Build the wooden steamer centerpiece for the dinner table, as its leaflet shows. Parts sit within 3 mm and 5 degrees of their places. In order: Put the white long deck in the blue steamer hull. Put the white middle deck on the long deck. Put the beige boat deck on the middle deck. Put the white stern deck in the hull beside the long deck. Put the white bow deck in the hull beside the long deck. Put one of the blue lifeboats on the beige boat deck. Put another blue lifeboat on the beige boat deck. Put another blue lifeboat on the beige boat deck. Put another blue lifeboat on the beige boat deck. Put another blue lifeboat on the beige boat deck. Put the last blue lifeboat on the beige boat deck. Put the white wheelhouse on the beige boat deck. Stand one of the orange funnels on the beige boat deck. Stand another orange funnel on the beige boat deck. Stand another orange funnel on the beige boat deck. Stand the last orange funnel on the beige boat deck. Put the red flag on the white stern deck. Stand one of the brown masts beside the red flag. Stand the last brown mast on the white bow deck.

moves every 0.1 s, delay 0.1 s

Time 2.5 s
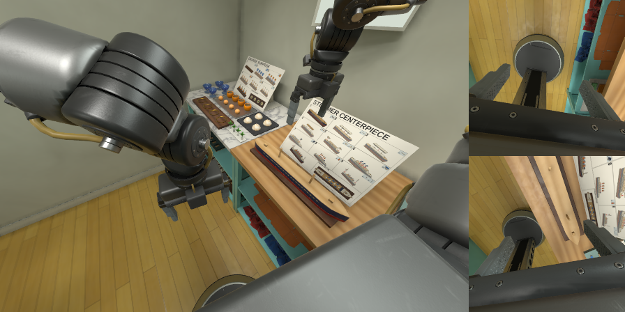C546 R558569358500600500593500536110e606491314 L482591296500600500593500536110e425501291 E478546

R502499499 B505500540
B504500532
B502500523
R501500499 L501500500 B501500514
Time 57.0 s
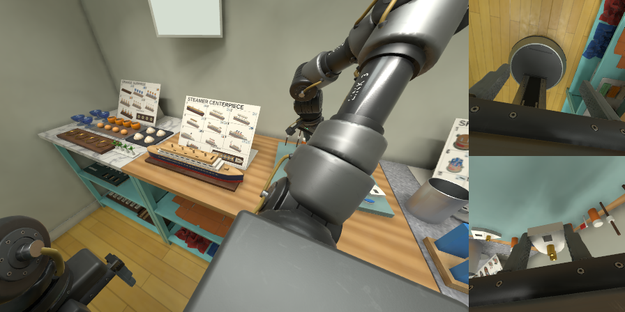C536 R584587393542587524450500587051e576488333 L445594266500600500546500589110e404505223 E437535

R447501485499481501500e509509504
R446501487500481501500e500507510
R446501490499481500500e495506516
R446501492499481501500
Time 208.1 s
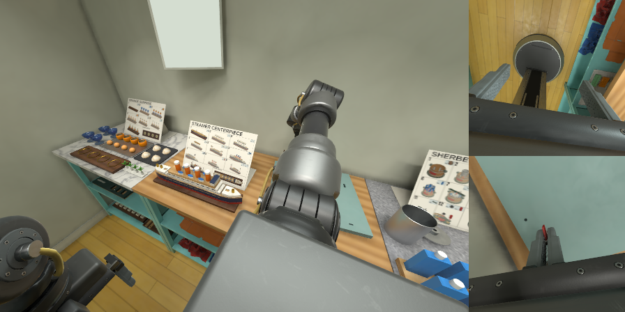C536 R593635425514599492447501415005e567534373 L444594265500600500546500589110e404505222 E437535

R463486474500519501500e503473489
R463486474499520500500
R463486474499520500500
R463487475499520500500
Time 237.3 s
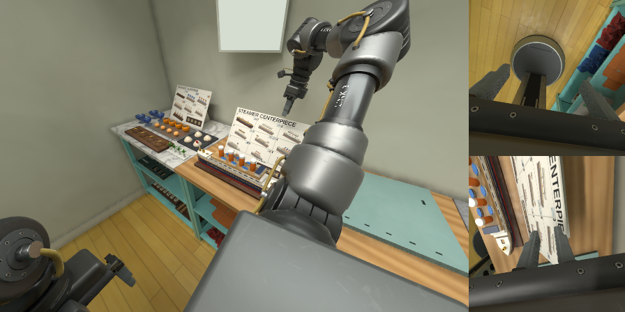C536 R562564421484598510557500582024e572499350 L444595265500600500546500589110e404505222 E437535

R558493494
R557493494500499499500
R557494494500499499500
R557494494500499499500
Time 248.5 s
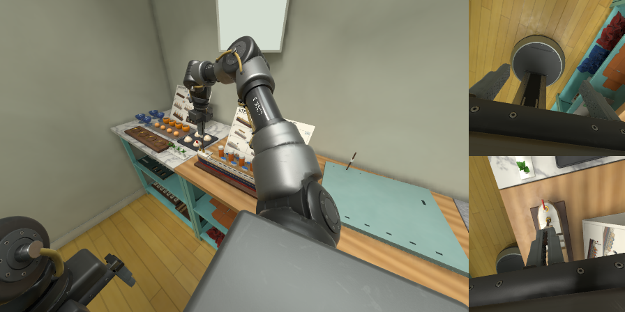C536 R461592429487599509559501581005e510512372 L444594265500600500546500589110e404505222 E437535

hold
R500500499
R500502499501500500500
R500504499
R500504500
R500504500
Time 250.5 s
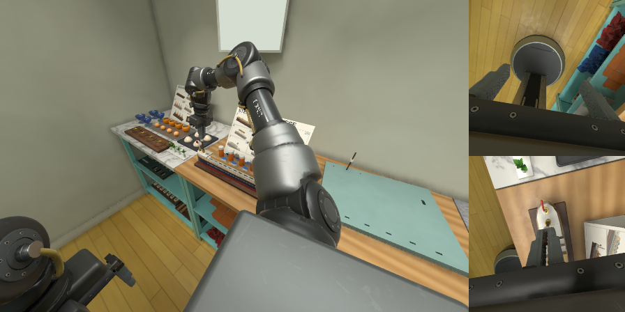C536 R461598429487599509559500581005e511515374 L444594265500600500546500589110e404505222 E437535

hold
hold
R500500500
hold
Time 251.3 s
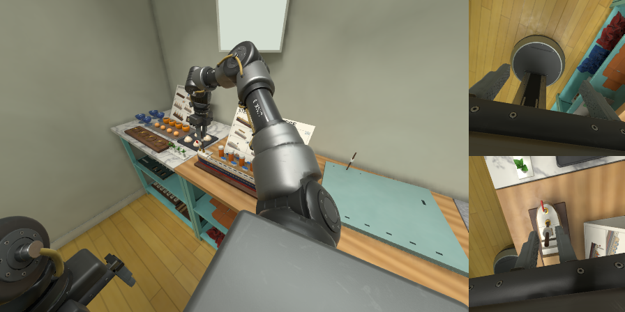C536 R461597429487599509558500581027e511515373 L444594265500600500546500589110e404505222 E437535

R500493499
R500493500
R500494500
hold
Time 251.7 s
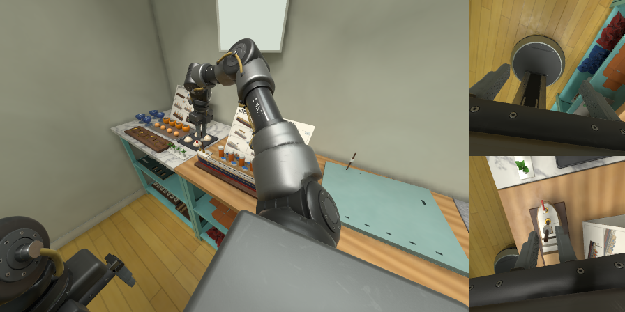C536 R461594429487599509558500581027e510513373 L444594265500600500546500589110e404505222 E437535

hold
hold
R500492500
R500484499
R503479497
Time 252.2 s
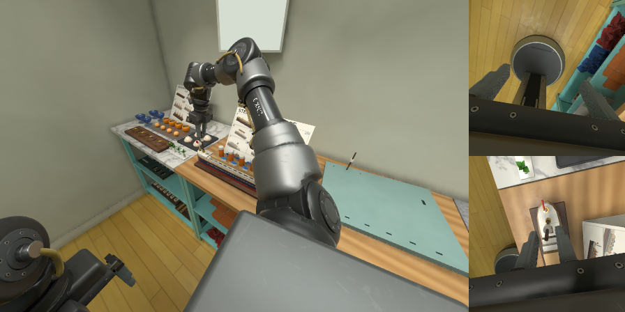C536 R461593429487599509558500581027e510513372 L444594265500600500546500589110e404505222 E437535

R510480493500500499497
R525485485e527482493
R540492476499500498500
R549497470498500498500
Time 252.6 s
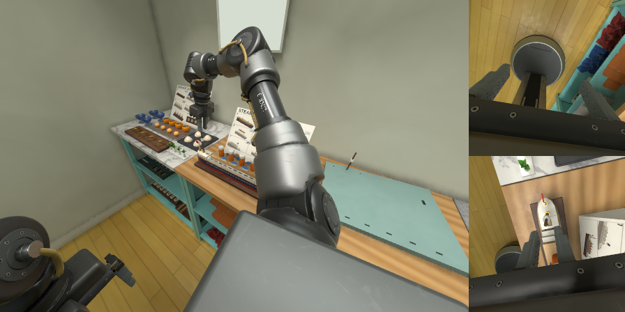C536 R465585426488599509558499581024e515507370 L445594265500600500546500589110e405505222 E437535

R551500468498499498500
R550502468498499498500
R549504469498499497500
R550504469498499497500
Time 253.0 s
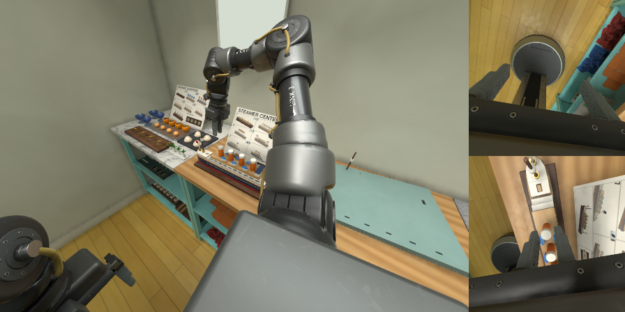C536 R485585414490599508557500582024e539503367 L444594265500600500546500589110e404505222 E437535

R550504468498499497500
R551504468498500497500e548503484
R551504469498500497500e541493476
R550504468498499497500e539491472
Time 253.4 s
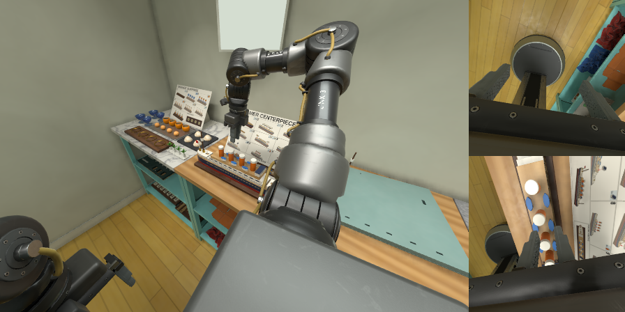C536 R505587401493600506557499582024e561506362 L444594265500600500546500589110e404505222 E437535

R550504468498499497500e539496471
R551503469498500497500e539499470
R553503472498500497500e536499467
R554504475498499497500e533498465
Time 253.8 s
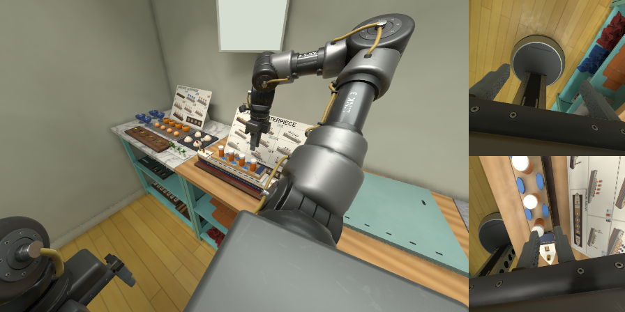C536 R526589388496600503556499583024e578504350 L444595265500600500546500589110e404505222 E437535

R555504478498499497500
R556503482498500497500
R557504486498500497500
R558504492498499497500
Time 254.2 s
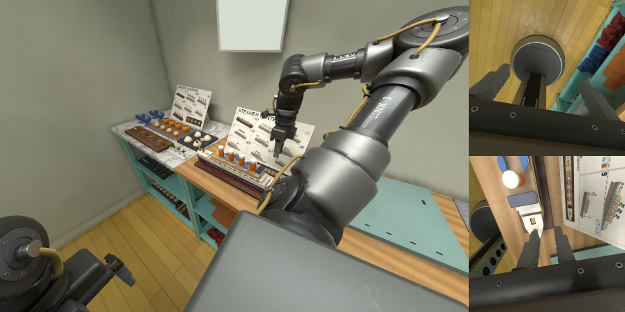C536 R548590379499600501555499584024e591504336 L444594266500600500546500589110e404505222 E437535

R558504497498499497500
R558504502498500497500
R558504507498500497500
R557504512499499496500
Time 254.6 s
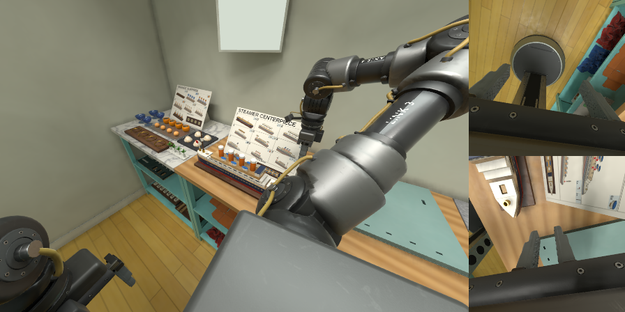C536 R572592377502600498554500584024e597504325 L444594265500600500546500589110e404505222 E437535

R557503516499499496500
R555503520499499497500
R554503523499499497500
R553504525499500497500
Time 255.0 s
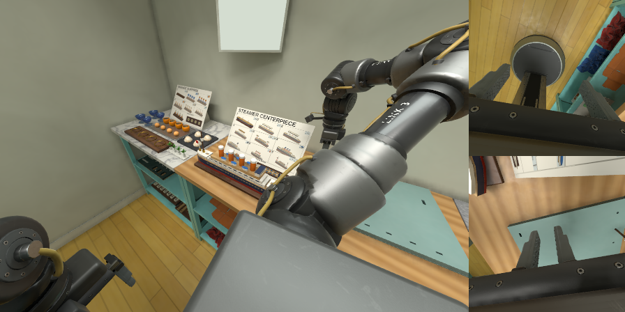C536 R595594383506600496553501585024e598505326 L444594265500600500546500589110e404505222 E437535

R553504526499500496500
R552503526499499496500
R553503526
R553504526499500497500
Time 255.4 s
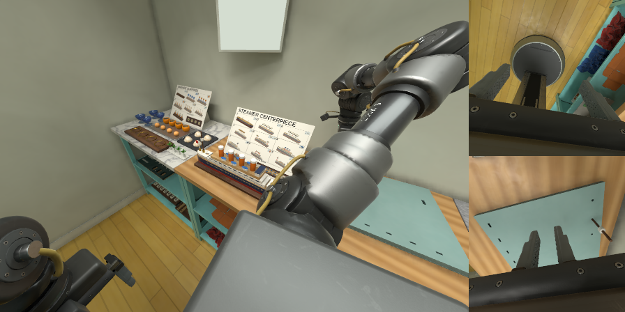C536 R617596392509599493552501585024e593509338 L444594265500600500546500589110e404505222 E437535

R553504526499500497500
R549504525499499497500
R544503523500499497500e487551536
R534502518500499497500e495543521
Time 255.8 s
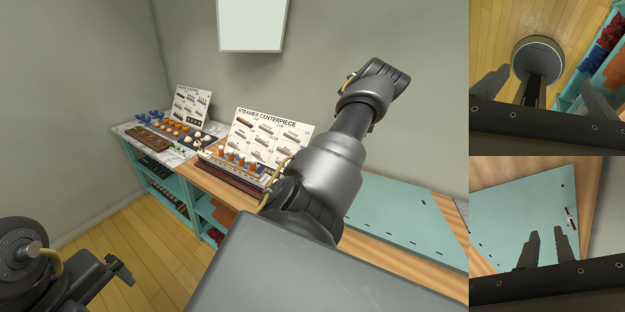C536 R638597402511599492552501585024e586525357 L444594265500600500546500589110e404505222 E437535

R524500512500499497500
R513500507
hold
hold
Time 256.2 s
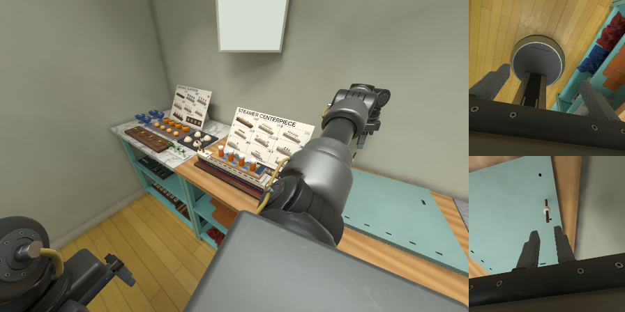C536 R649598407514599491551500586024e585539363 L444594265500600500546500589110e404505222 E437535

hold
hold
R500508501
R500518501
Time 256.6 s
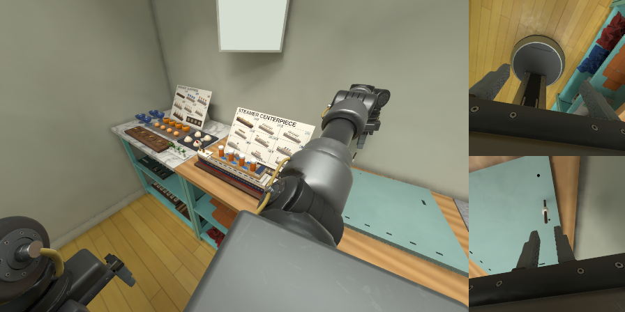C536 R649598407515599491551500586024e585539363 L444594265500600500546500589110e404505222 E437535

R499526501
R500526501500500500500
R500525500
R500522499
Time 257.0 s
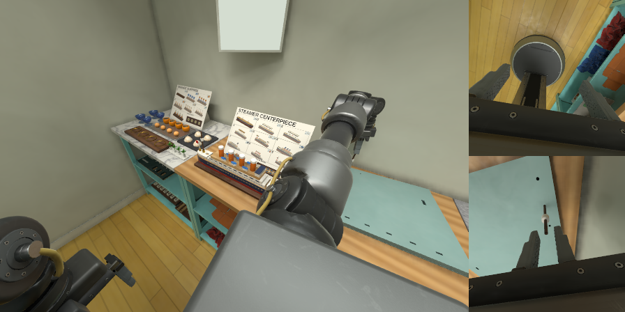C536 R649607408514599491551500586024e586542363 L444594265500600500546500589110e404505222 E437535

R500517500
R500511500
R500506500
hold
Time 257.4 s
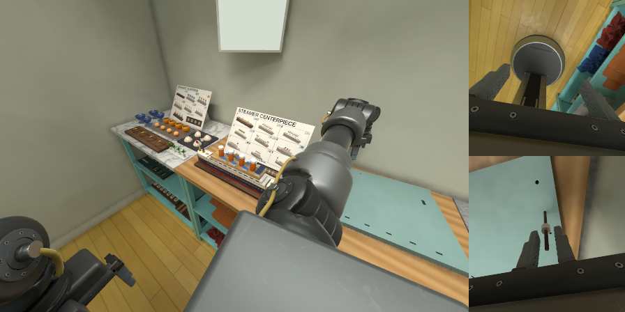C536 R649615408514599491551500586024e587546363 L444594265500600500546500589110e404505222 E437535

hold
R500499500500500500476
hold
hold
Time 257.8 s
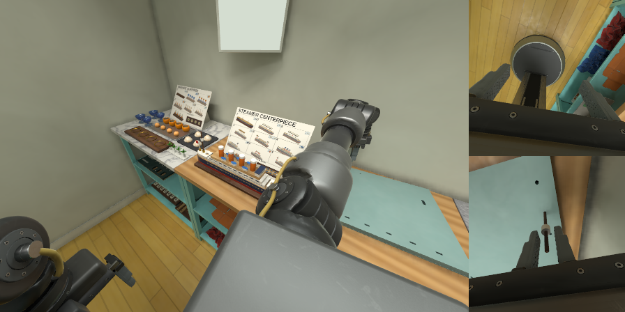C536 R649615408515599491551500586024e587546363 L444594265500600500546500589110e404505222 E437535

hold
hold
hold
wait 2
R500492500
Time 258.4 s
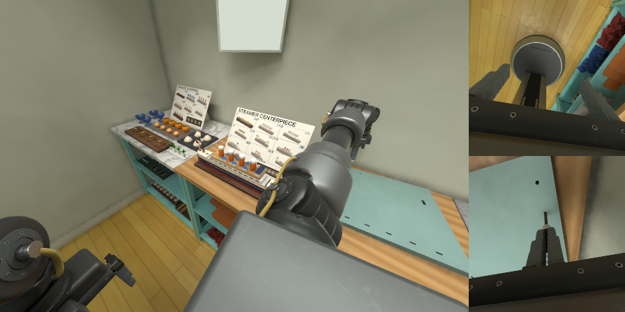C536 R649615408514599491551500586005e587546363 L444594265500600500546500589110e404505222 E437535

R500483500
R499473499
R497465498
R490457496
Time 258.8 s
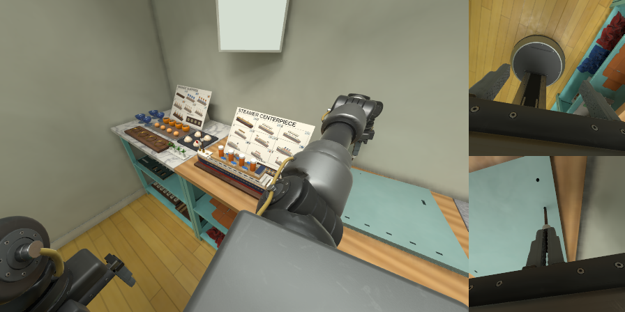C536 R649608408515599491551500586005e586543363 L444594265500600500546500589110e404505222 E437535

R481453493500501501500
R469458489
R459466485500502501500
R451477482
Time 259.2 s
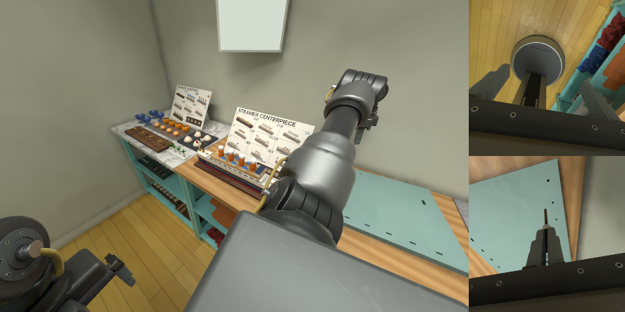C536 R640590405515599492552499585005e582527361 L444594265500600500546500589110e404505222 E437535

R447486481499501501500
R445494480499501501500
R446499481500502501500e509473466
R445503480500502501500e508479470
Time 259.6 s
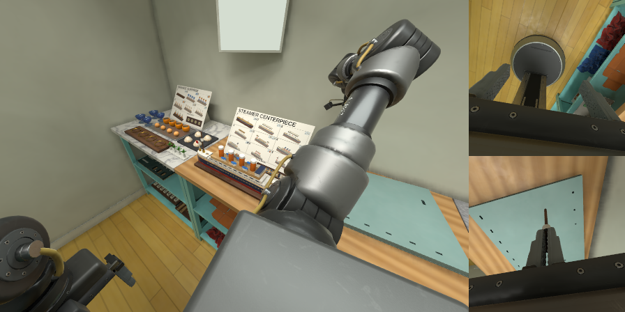C536 R618585398515599492554499584005e584507347 L444594266500600500546500589110e404505222 E437535

R445504479500502501500e508486476
R446504479500502502500e508491480
R447504479500502502500
R447505478499502501500
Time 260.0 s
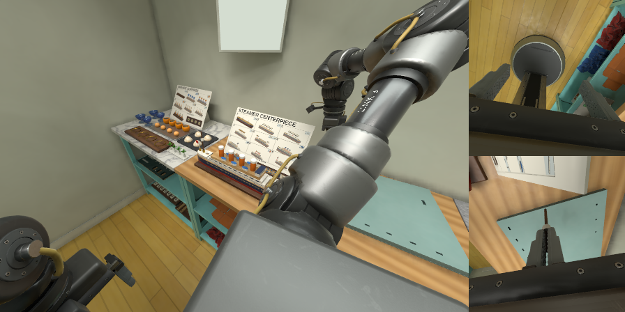C536 R596586390514599492556499583005e587500336 L444594266500600500546500589110e404505222 E437535

R446504477499502501500
R447504475500502501500
R448504473500502501500
R450504472500502502500
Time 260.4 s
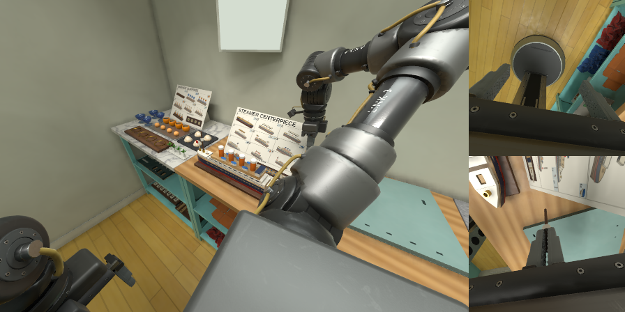C536 R575587380514599492557499582005e588498332 L444594265500600500546500589110e404505222 E437535

R450504470499502502500
R454505470
R458507472499502501500
R470509480
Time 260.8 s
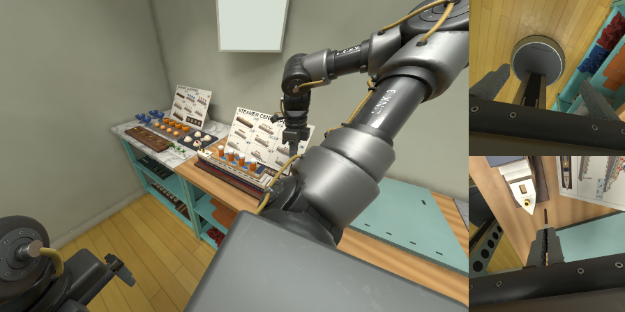C536 R556589369514599491559499581005e587498333 L444594265500600500546500589110e404505222 E437535

R481510487
R491507494
R497503497
hold
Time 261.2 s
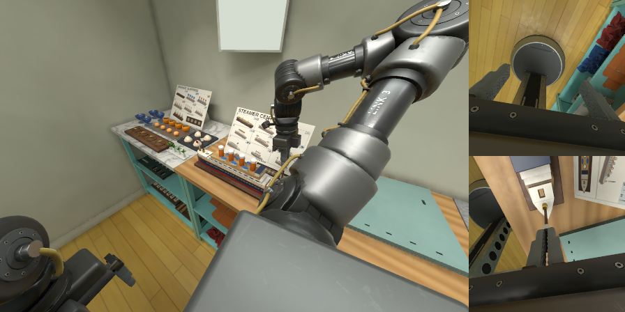C536 R549592364513599491560500580005e586499336 L444594265500600500546500589110e404505222 E437535

hold
hold
R500501500
R499503500
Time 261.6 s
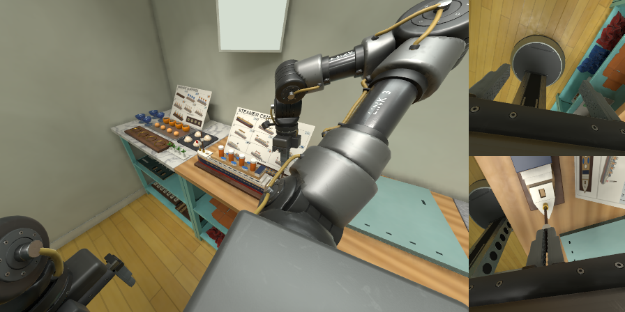C536 R549592364512599491560500580005e586499336 L444594265500600500546500589110e404505222 E437535

R499505500501499500500
R499505500
R500504499
R500504499
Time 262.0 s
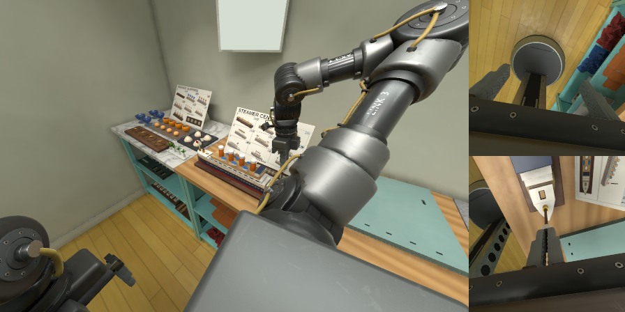C536 R548594364513599492559499581005e586500337 L444594265500600500546500589110e404505222 E437535

R500505500
R500505500
R500505500
R501505499
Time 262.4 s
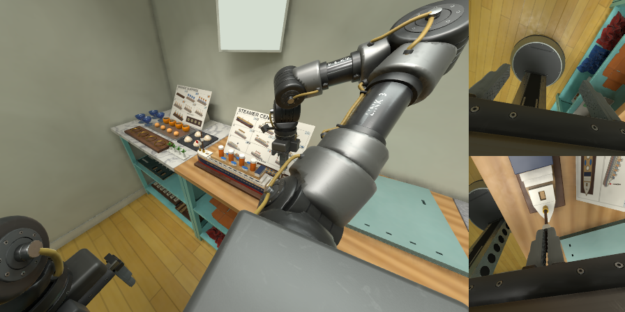C536 R548596364513599492559499581005e587501338 L444594265500600500546500589110e404505222 E437535

R501504499
R500503499
R500503500
hold
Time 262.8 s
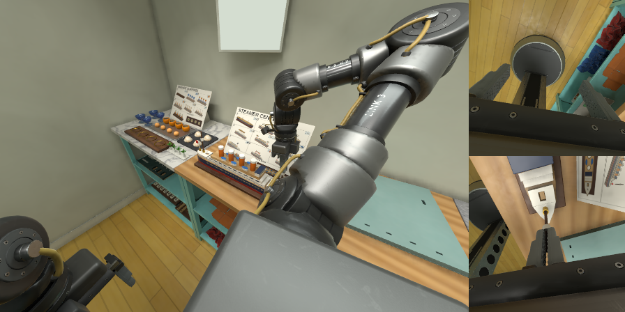C536 R548597364512599492559499581005e587502339 L444594265500600500546500589110e404505222 E437535

hold
hold
R500501500500500500522
hold
hold
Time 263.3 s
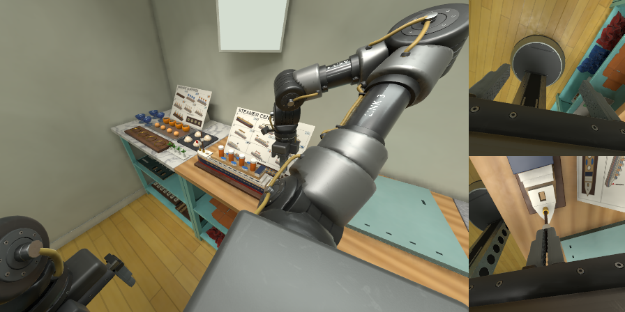C536 R549597364512599492559499581005e587503339 L444594266500600500546500589110e404505222 E437535

hold
hold
hold
R500498499
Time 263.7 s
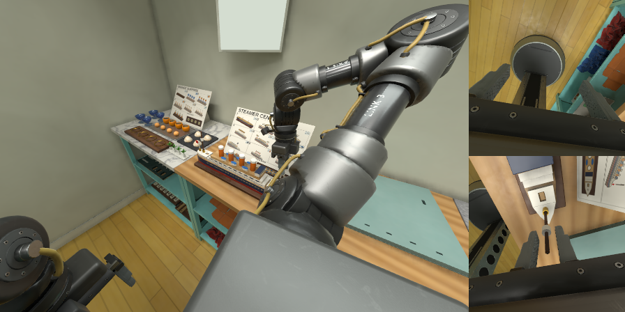C536 R549598364512599492559499581027e587503339 L444594265500600500546500589110e404505222 E437535

R500495500
R500494500
R500493500
R500493499
